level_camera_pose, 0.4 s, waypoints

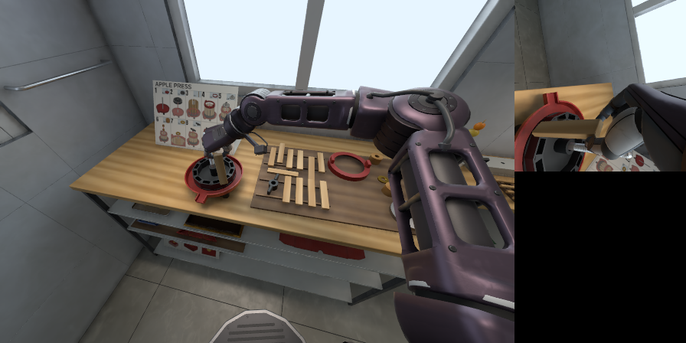R -114 316 386, -16 89 44, -95 -2 -30, 12, tips 12 22 104, 12 56 105, 5 38 53, -9 36 47, -19 36 43. Base. Camera 526, 0 70 71, 100 0 0
R471579347484589544405498470012t500500500i500500500m500500500r500500500l500500500 B500500500

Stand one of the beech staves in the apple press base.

R464580353483589543405497469000t500509498i501492498
